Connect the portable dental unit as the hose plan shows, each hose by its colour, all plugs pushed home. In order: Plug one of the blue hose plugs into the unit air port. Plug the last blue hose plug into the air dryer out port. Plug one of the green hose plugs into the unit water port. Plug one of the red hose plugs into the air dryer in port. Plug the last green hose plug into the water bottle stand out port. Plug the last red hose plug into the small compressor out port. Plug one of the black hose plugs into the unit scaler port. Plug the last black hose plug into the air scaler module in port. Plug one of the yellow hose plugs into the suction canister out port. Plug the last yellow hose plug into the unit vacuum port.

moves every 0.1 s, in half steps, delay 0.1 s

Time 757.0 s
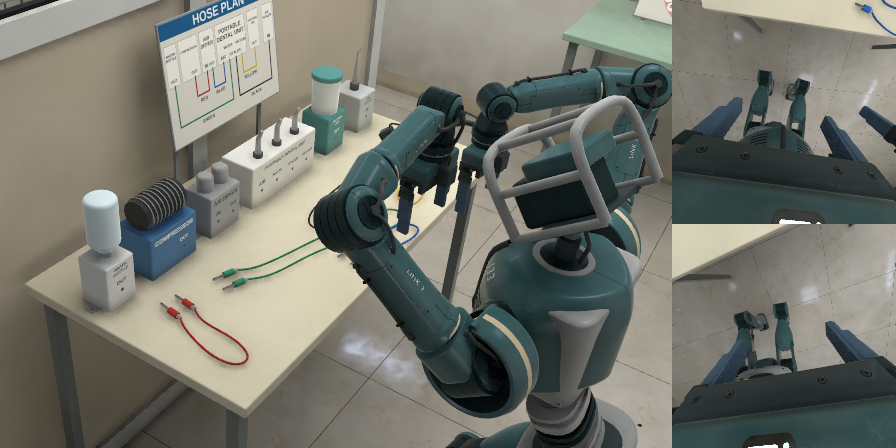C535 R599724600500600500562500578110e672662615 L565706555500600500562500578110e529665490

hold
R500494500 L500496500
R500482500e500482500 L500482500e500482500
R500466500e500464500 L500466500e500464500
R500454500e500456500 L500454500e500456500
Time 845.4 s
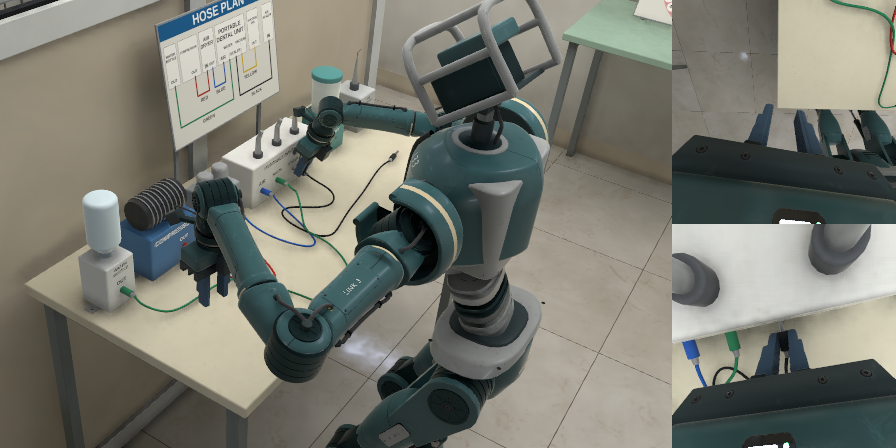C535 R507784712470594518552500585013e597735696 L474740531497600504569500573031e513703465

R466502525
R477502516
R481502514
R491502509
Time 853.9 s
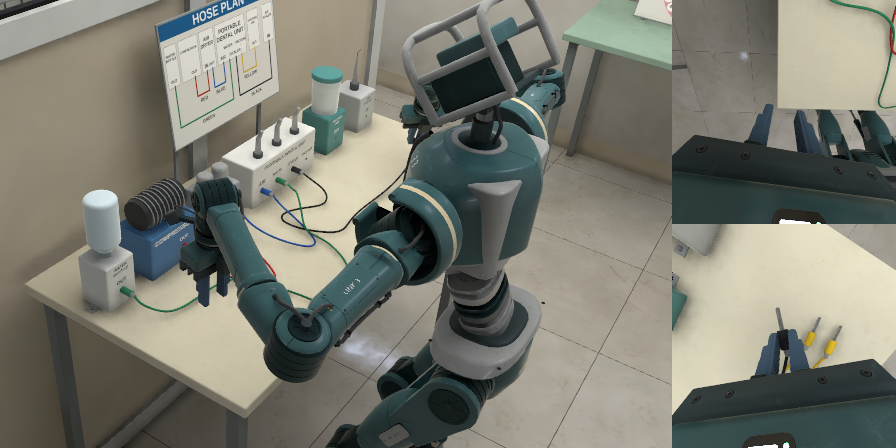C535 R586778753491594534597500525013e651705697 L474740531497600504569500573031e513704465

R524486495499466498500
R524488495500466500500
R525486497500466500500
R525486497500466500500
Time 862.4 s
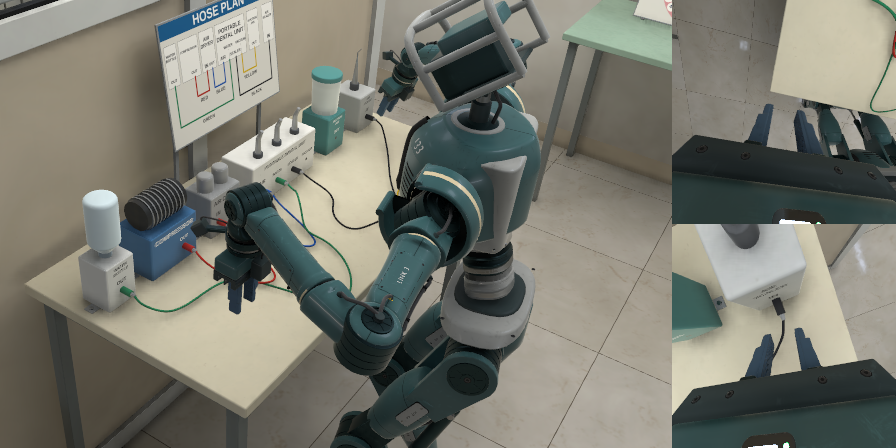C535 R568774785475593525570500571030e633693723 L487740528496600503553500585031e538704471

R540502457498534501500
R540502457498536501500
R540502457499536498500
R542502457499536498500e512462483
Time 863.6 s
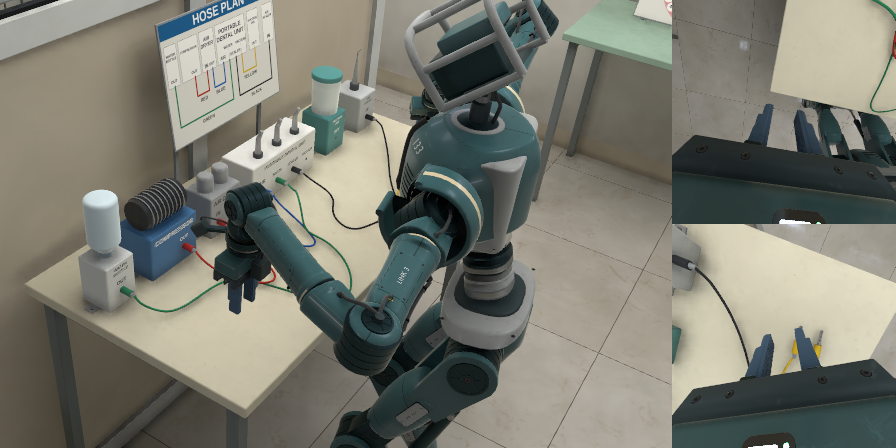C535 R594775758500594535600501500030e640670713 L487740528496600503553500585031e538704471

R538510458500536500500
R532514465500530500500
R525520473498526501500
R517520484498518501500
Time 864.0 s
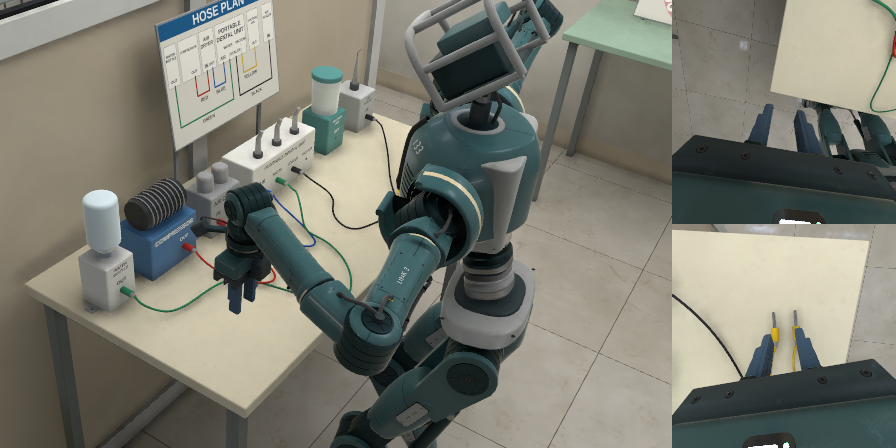C535 R603777749509594533596500473030e641668711 L487740528496600503553500585031e538704471

R507518492500510500500
R503510497
hold
hold
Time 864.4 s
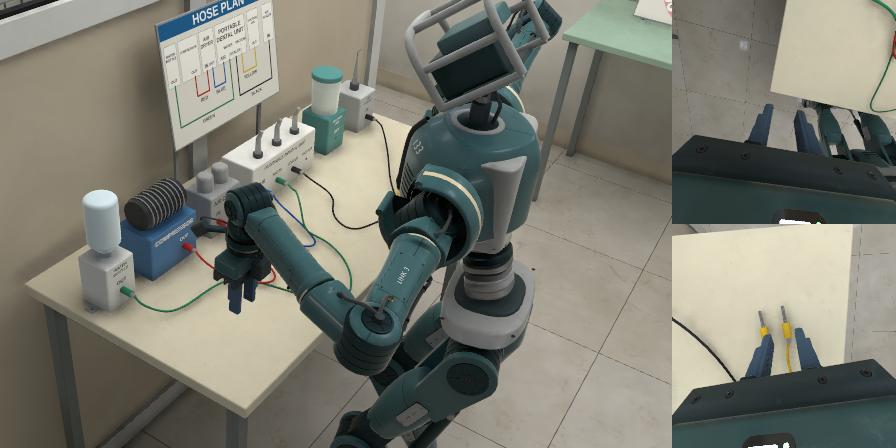C535 R605781746512594532593500464030e641670713 L487740528496600503553500585031e538704471

R501510502
R503522503
R504534505499502498500
R505540506
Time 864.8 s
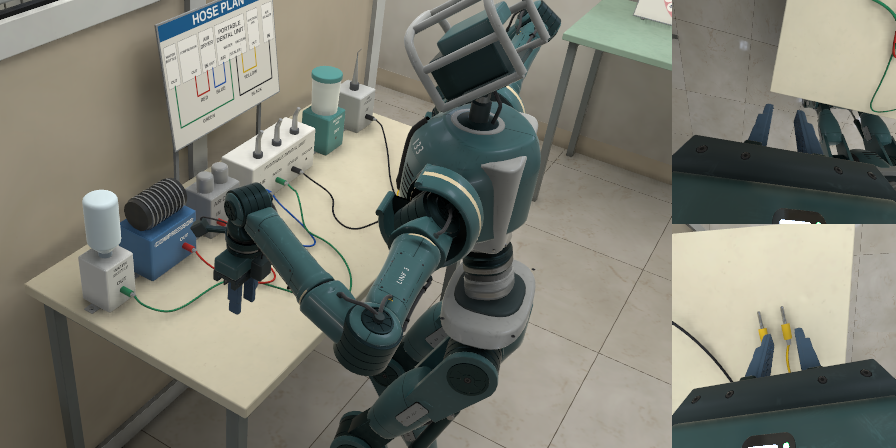C535 R605783747512594532593500464030e641671714 L487740528496600503553500585031e538704471

R505540502
R503532501
R500520500
R500512500
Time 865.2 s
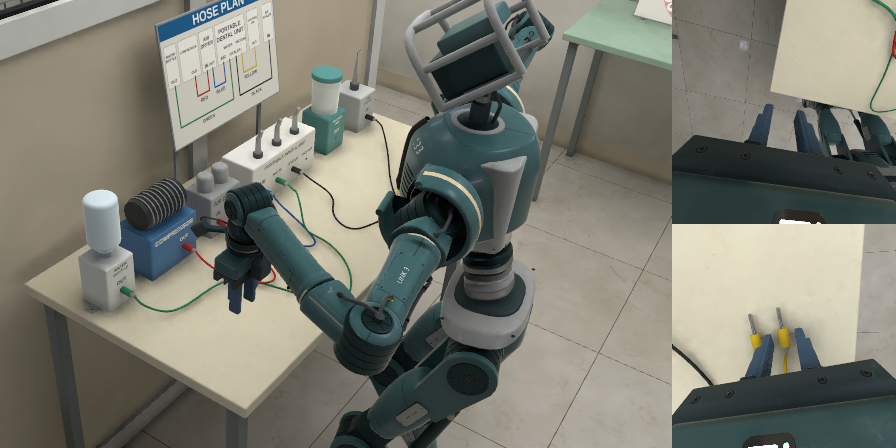C535 R606791747513594531593500463030e639678717 L487740528496600503553500585031e538704471

hold
hold
hold
R500500500500500500469
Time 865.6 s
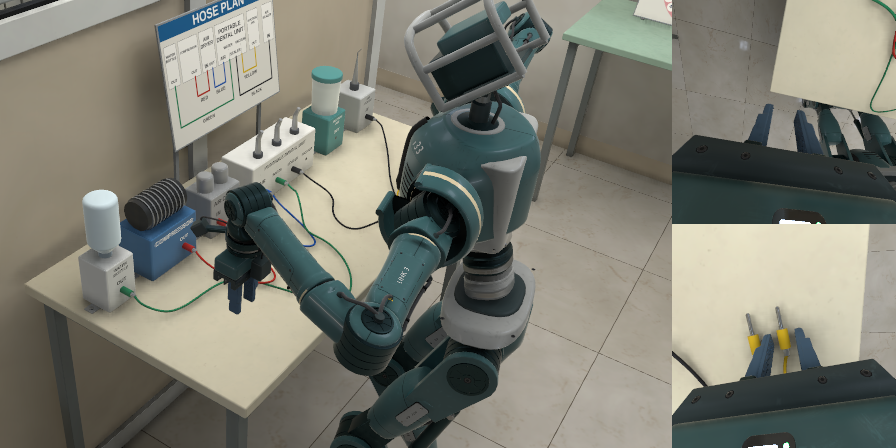C535 R606793747513594531593499463030e639679718 L487740528496600503553500585031e538704471

hold
hold
hold
hold
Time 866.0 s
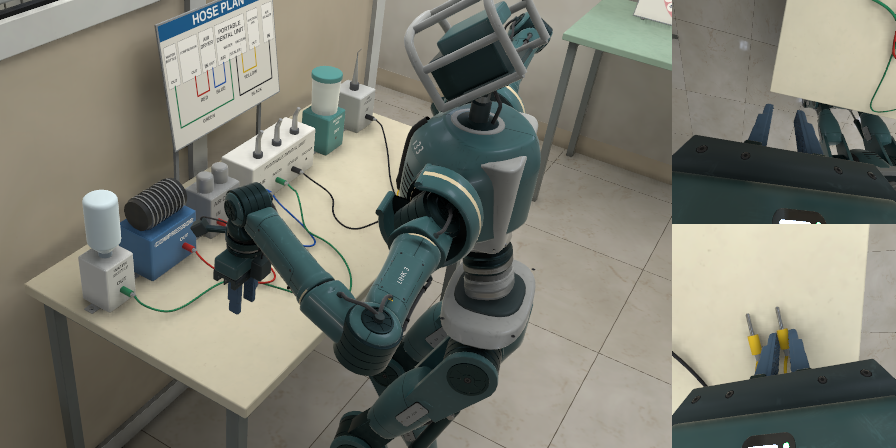C535 R606793747513594531593499463013e639679718 L487740528496600503553500585031e538704471

hold
R500498500
hold
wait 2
R500494500
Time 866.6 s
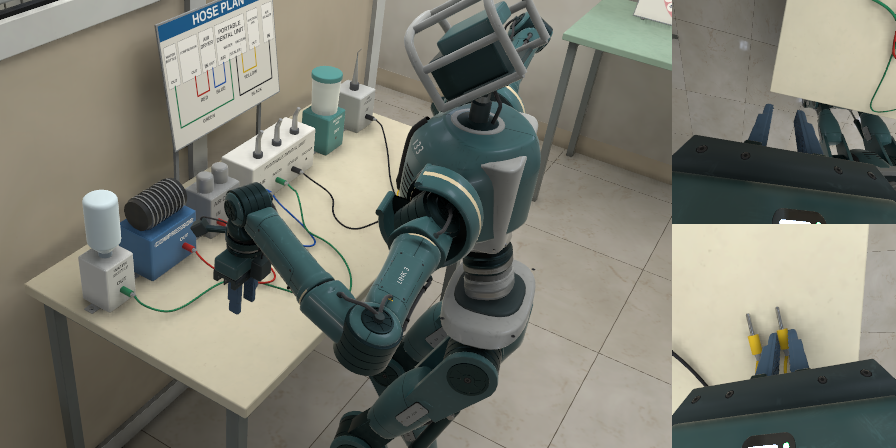C535 R606793747513594531593499463013e639679718 L487740528496600503553500585031e538704471

R500484500
R494474501500496500500
R487464501500490500500
R477458502500482500500
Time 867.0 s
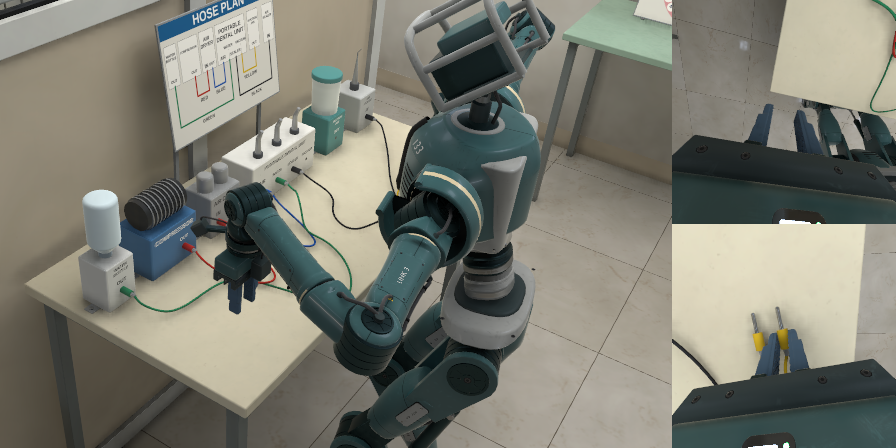C535 R605788748512594532594500466013e640676716 L487740528496600503553500585031e538704471

R468460502500476500500
R460466503500470500500
R456472505500466500500
R453476504500464500500
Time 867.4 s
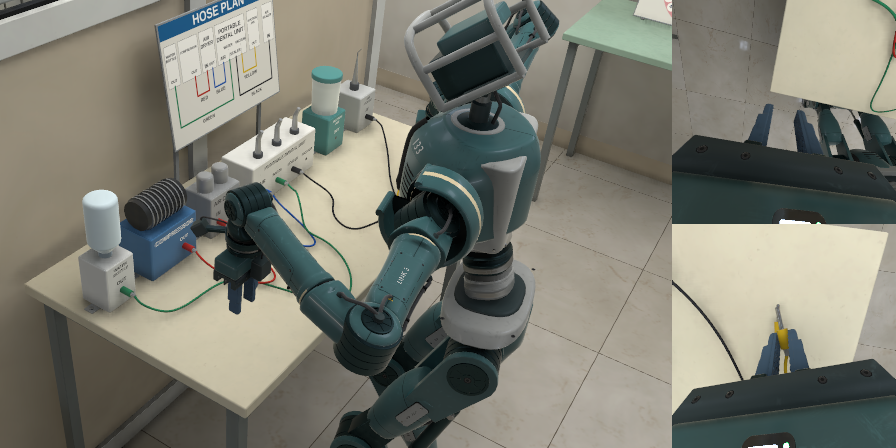C535 R598780748505594534599500485013e640671714 L487740528496600503553500585031e538704471

R453478502500464500500
R453480502501466502500
R450486501501466502500
R448492502500464500500
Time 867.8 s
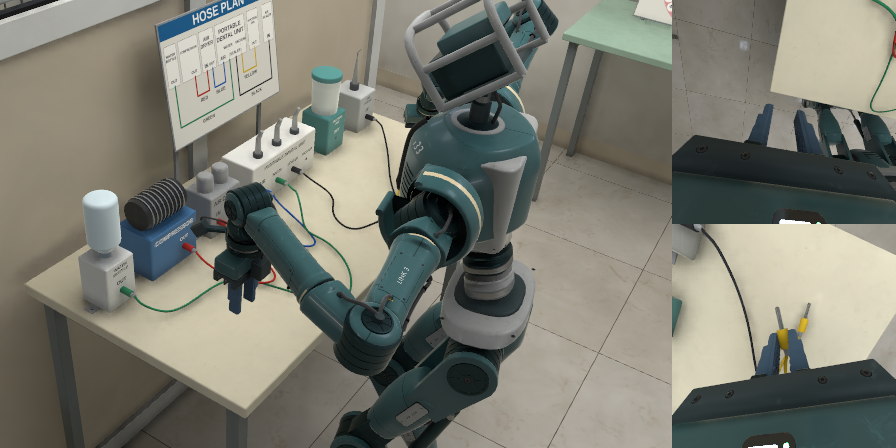C535 R585775748494594534599500516013e639671714 L487740528496600503553500585031e538704471

R448498502500464500500
R446500503501464502500
R446502503501466502500
R448504502500466500500
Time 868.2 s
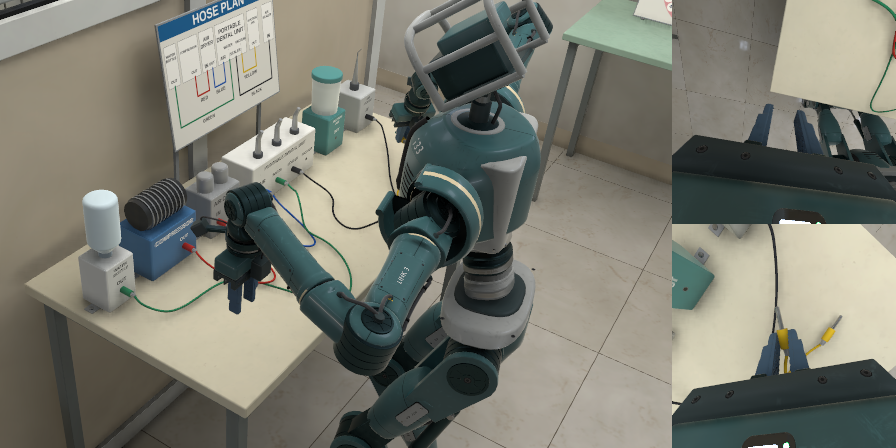C535 R575775749486594532592500539013e638673716 L487740528496600503553500585031e538704471

R448506502502466499500
R447506500502464499500
R447506500500464500500
R446510503500466500500
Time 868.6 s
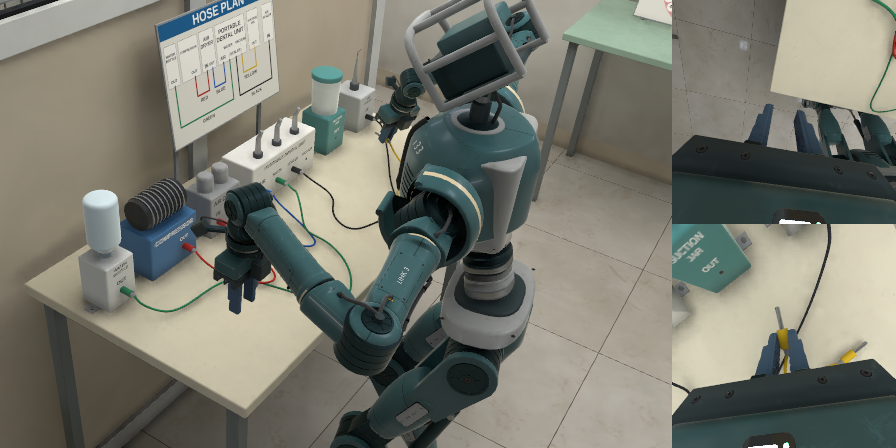C535 R563776749478594527578500563013e635680720 L487740528496600503553500585031e538704471

R441516505501466502500
R439522506501468502500
R440524508500474500500
R448522506500480500500
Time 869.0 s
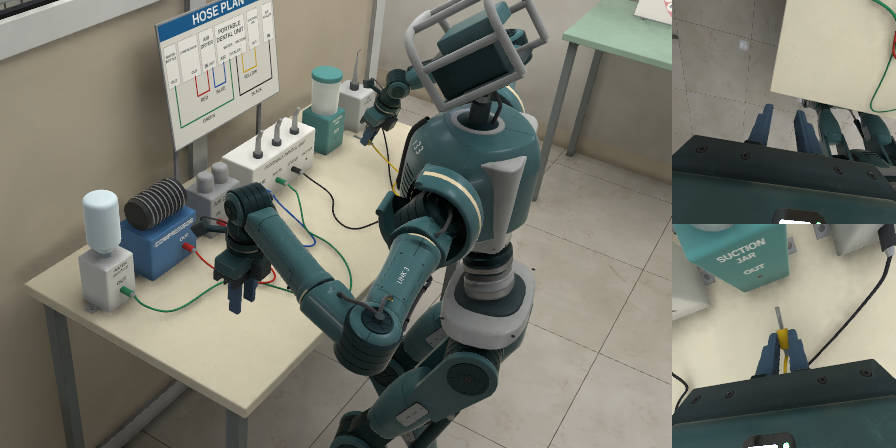C535 R550780750472594521560500580013e632693724 L487740528496600503553500585031e538704471

R463516506500488500500
R479510503502494499500
hold
hold
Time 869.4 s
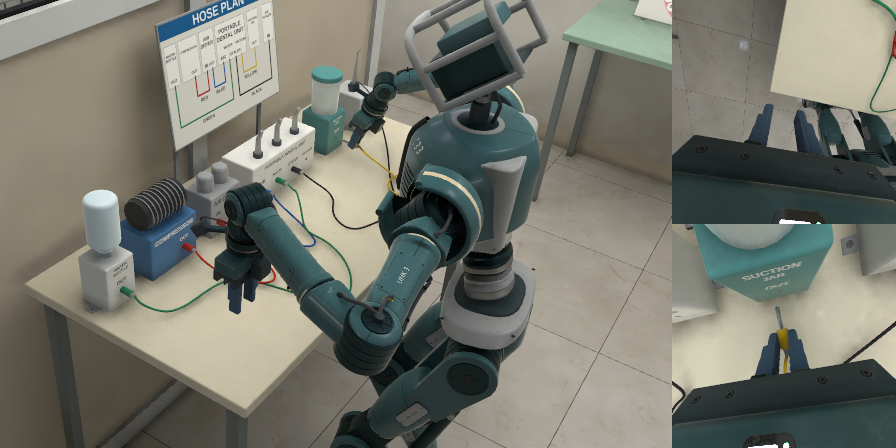C535 R543783751471594519553500585013e628705725 L487740528496600503553500585031e538704471

hold
R498502505
R497504512499500503500
R496504515
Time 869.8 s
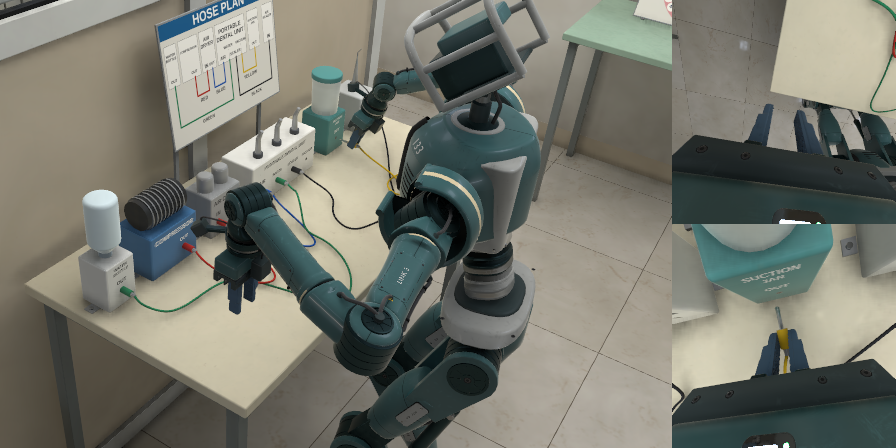C535 R543783752470594519553500585013e628706725 L487740528496600503553500585031e538704471

R496504515
R490502511
R488502508
R488500508
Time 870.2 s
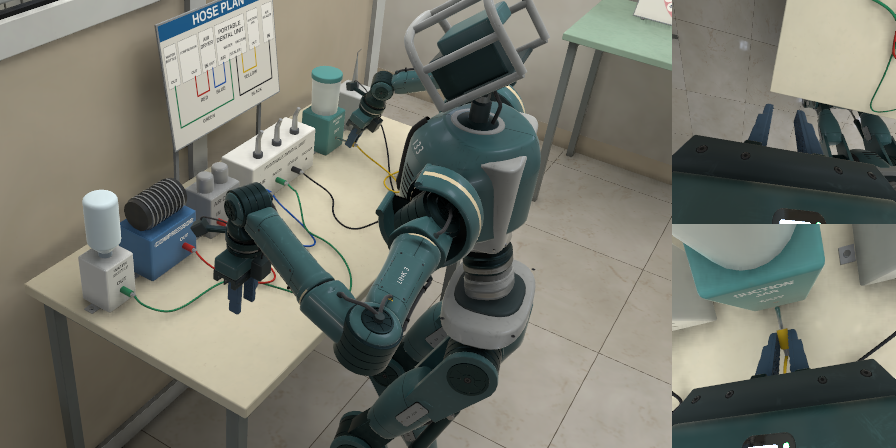C535 R541784754469593518553501585013e627709725 L487740528496600503553500585031e538704471

R484498509
R482500513
R479500516
R478500514503500501500
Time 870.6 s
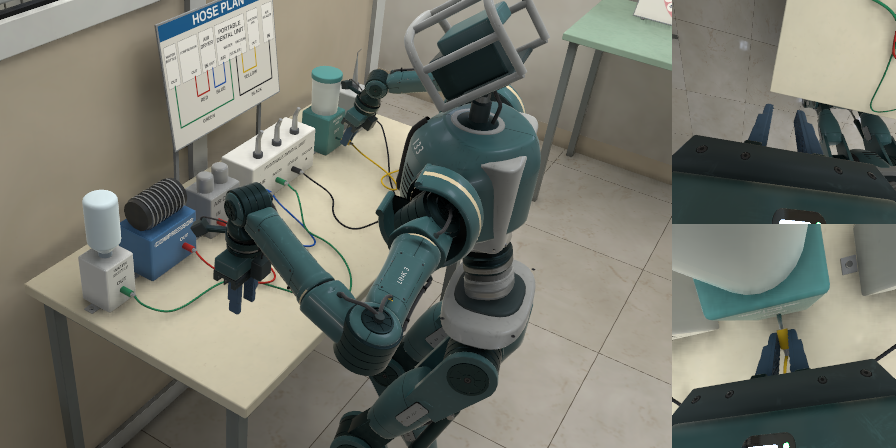C535 R538784756470594518553501585013e624713725 L487740528496600503553500585031e538704471

R473500519
R472500520
R465502525
R475502518
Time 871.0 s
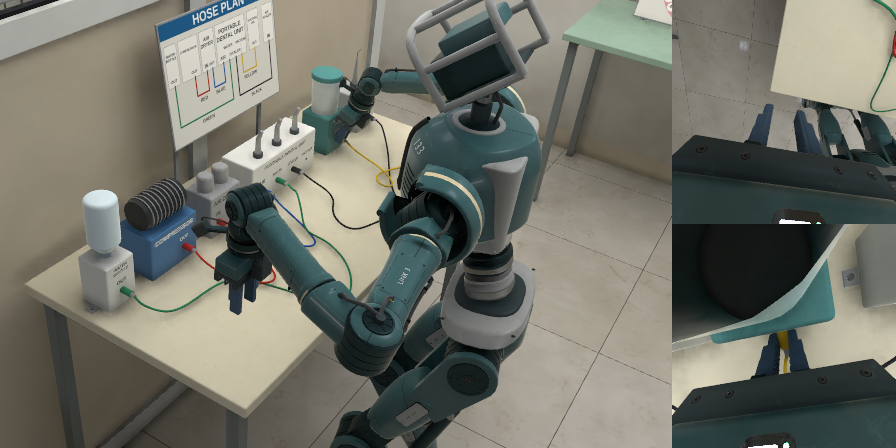C535 R533784759470594518553500585013e620719725 L488740527496600503553500585031e538704471

R483500515
R494500507
R504500500
R504500498
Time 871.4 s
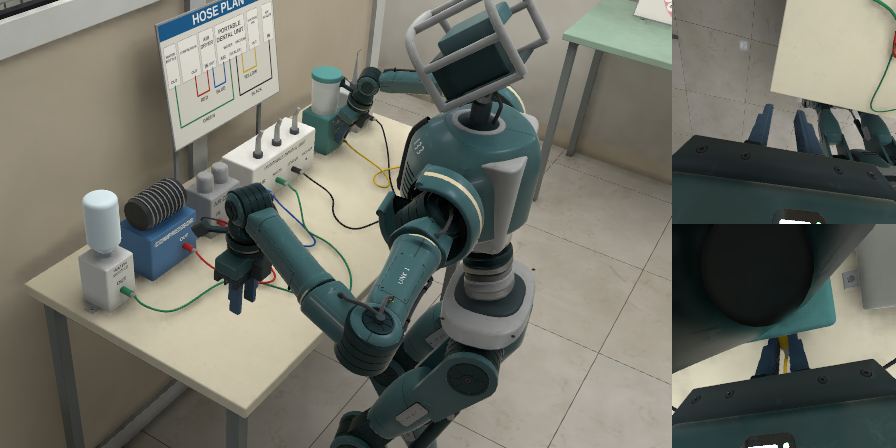C535 R533784759470594518553500585013e620720725 L487740528496600503553500585031e538704471

R504500498
hold
hold
R500500500
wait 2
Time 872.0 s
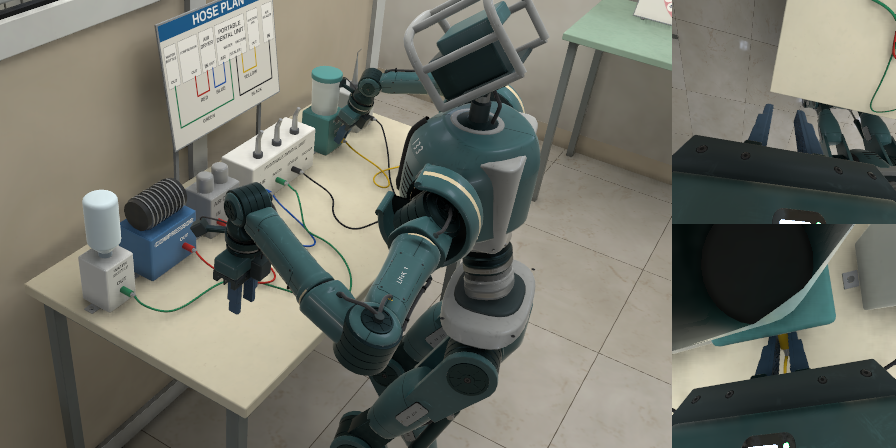C535 R533784759469593519553500585013e621719725 L487740528496600503553500585031e538704471

hold
R504500498500500500517
R506500499
hold
R502498499
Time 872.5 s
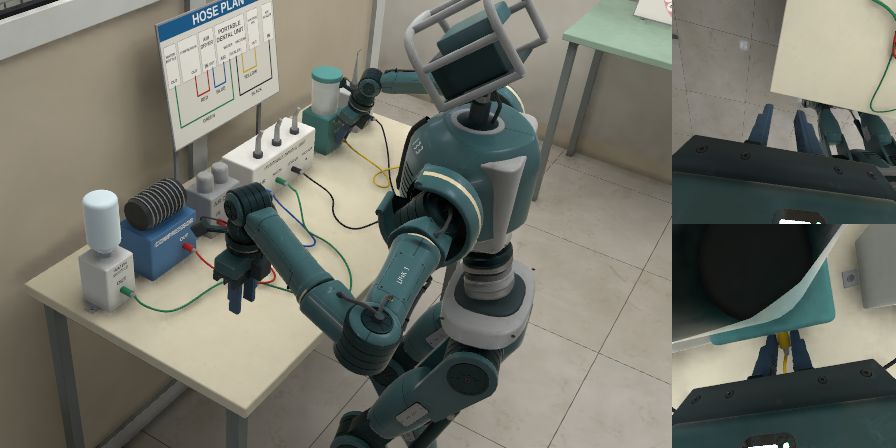C535 R534784759469593519553500585028e621718725 L487740528496600503553500585031e538704471

hold
hold
R502496499
R506486495
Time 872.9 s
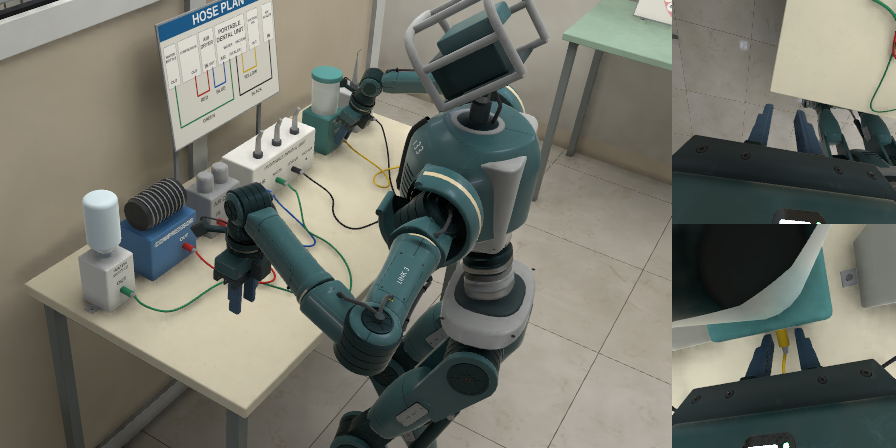C535 R534784759469593519553500585030e621718725 L487740528496600503553500585031e538704471

R512474492500502500500
R520464491500506500500
R528462489498512501500
R533468489498520501500
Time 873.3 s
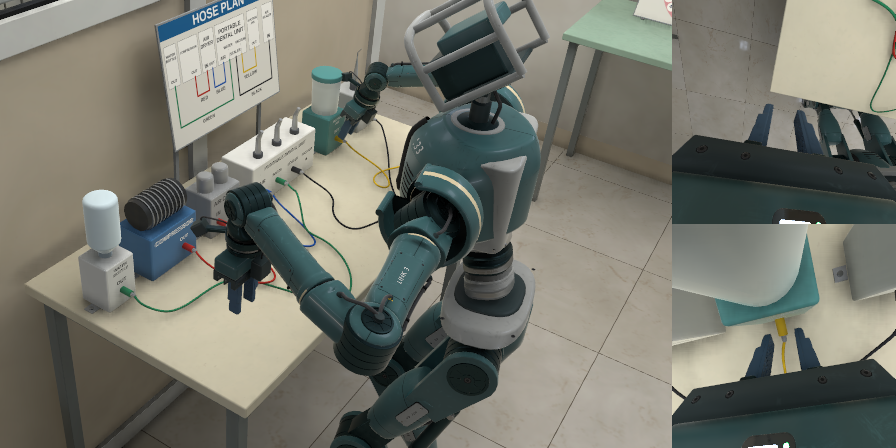C535 R538778757470593520556500583030e625712725 L487740528496600503553500585031e538704471

R536478492500528500500
R538490496499534498500
R534500498499536498500
R535502499500538500500
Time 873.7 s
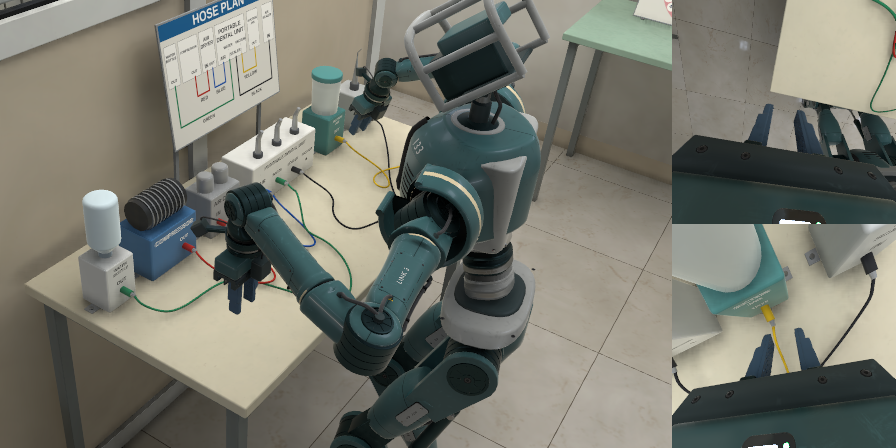C535 R547774756476593527575500566030e630700725 L487740528496600503553500585031e538704471

R537502499500538500500
R537500499500538500500
R534500498498538501500
R534502498498538501500
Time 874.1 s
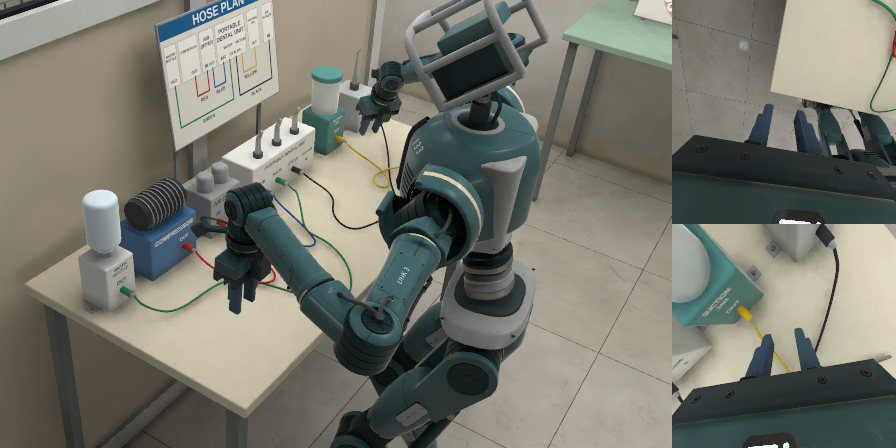C535 R554774755484593532590500544030e631695724 L487740528496600503553500585031e538704471

R536502497499538498500
R536502497499538498500
R536502497500536500500
R536500497500536500500
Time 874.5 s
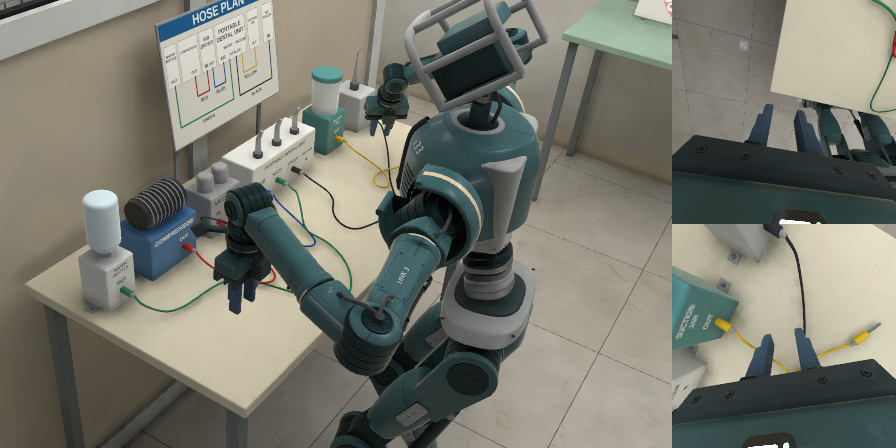C535 R563775755495594535599500513030e632691723 L487740528496600503553500585031e538704471

R536500497500538500500
R536502497498538501500
R538502496498538501500
R535500495500538500500
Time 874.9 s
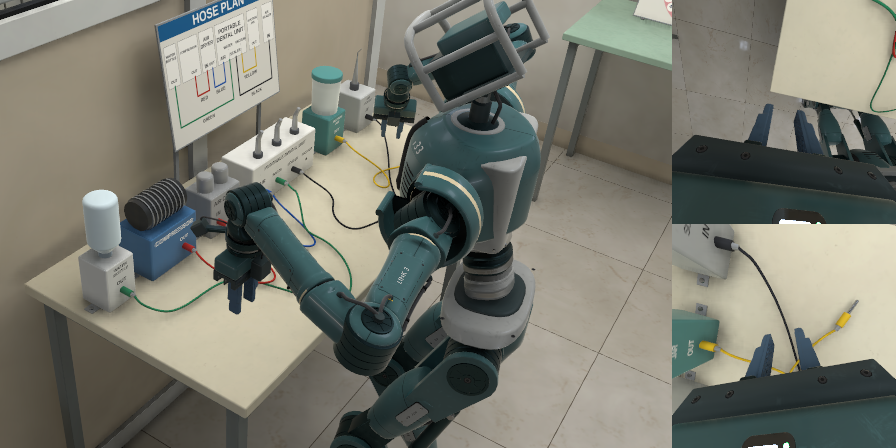C535 R570775754504594535599500487030e633689723 L487740528496600503553500585031e538704471

R535500495499538498500
R535502495499536498500
R536502497500536500500
R535500495500538500500
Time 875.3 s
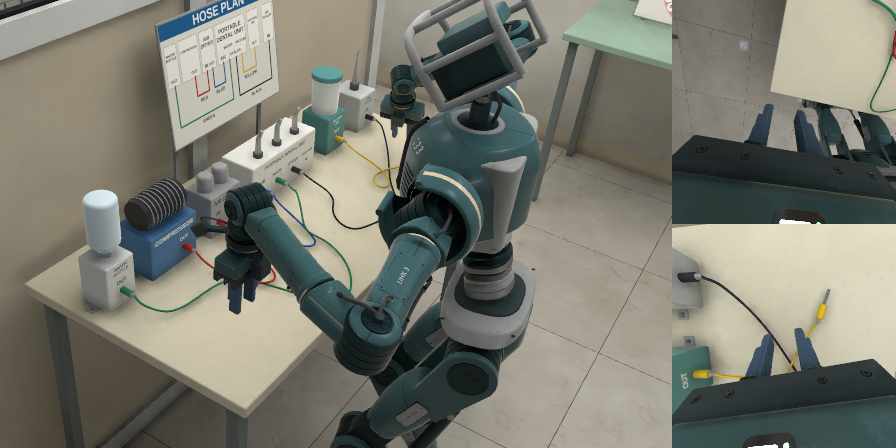C535 R578775753514594532592500460030e634686722 L487740528496600503553500585031e538704471

R537500494498538501500
R535502495498538501500
R535502495500538500500
R534502493500538500500
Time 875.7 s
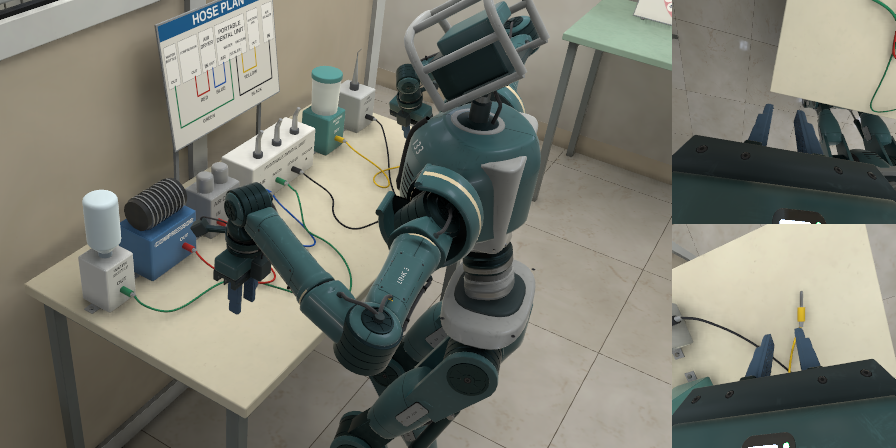C535 R586775752522594526576500434030e634683721 L487740528496600503553500585031e538704471

R534502493500538500500
R535504495500536500500
R531508495500536500500
R524516495500532500500
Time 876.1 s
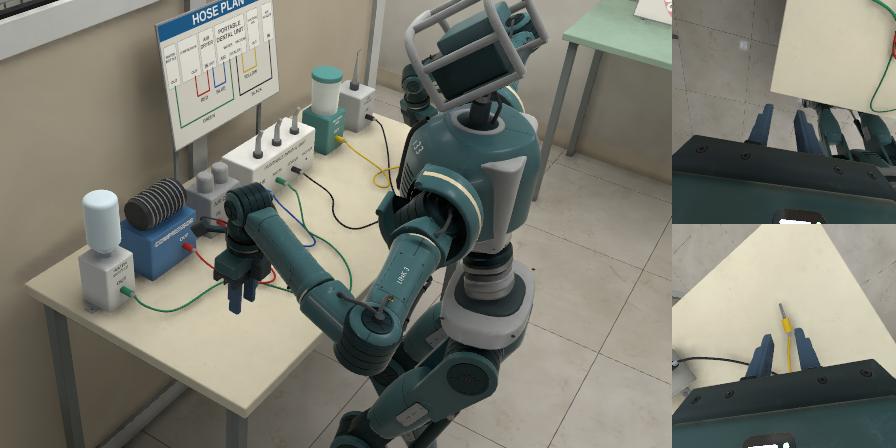C535 R594776750530594517551500414030e635681720 L487740528496600503553500585031e538704471

R515520495500526500500
R509518496498518501500
R504514500500510500500
R500506500500504500500
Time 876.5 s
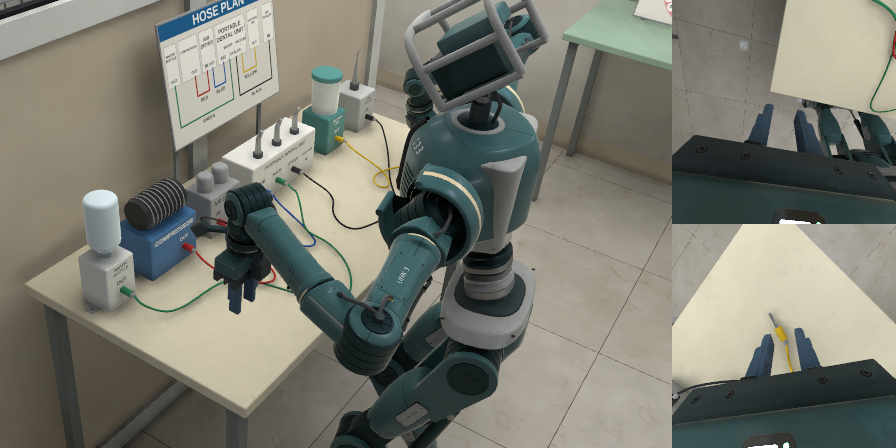C535 R597780750531594513538500408030e635682720 L487740528496600503553500585031e538704471

R500502500
R500500500
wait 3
R498500501
hold
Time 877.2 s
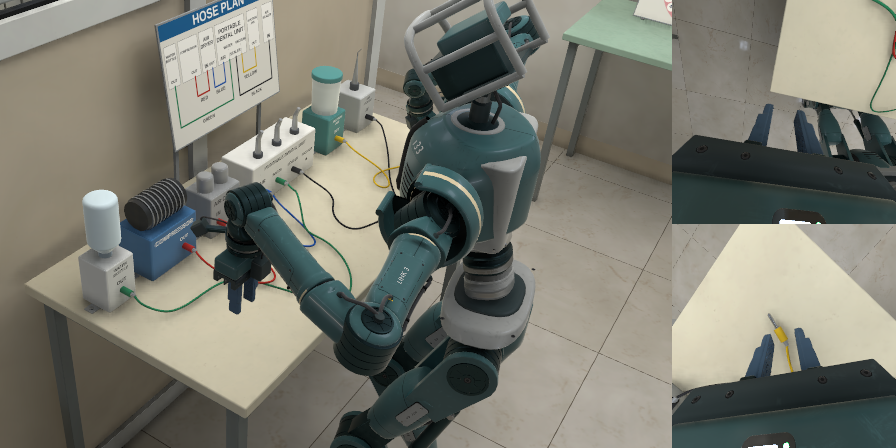C535 R597780750532594512537500407030e635683721 L487740528496600503553500585031e538704471

R498500501
hold
hold
R500500500500496500500
R501500502500492500500
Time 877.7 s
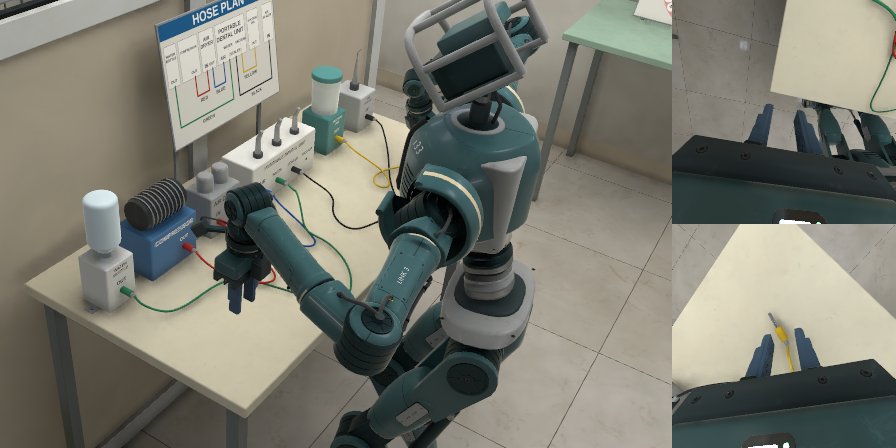C535 R596780750532594512538500407030e635683721 L487740528496600503553500585031e538704471

R500500504500488500500
R500500504500482500500
R500500504500478500500
R498500505502474499500
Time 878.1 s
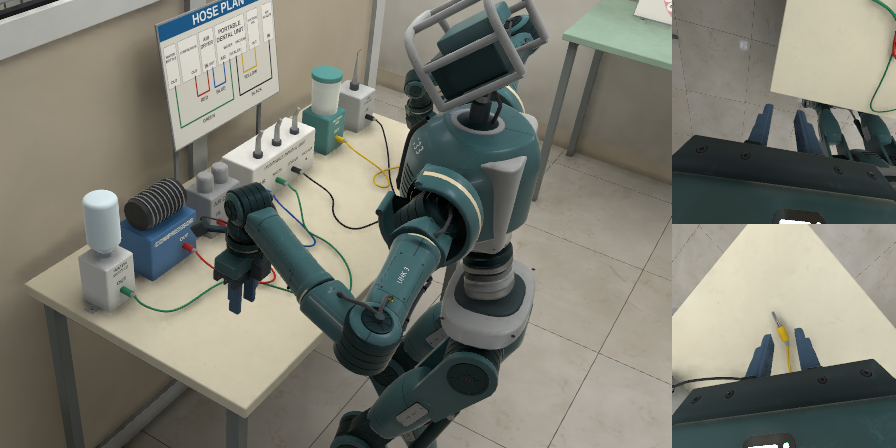C535 R596780751530594516548500412030e635683721 L487740528496600503553500585031e538704471

R498498505502476499500
R500500504500480500500
R501500502500484500500
R501500502500490500500
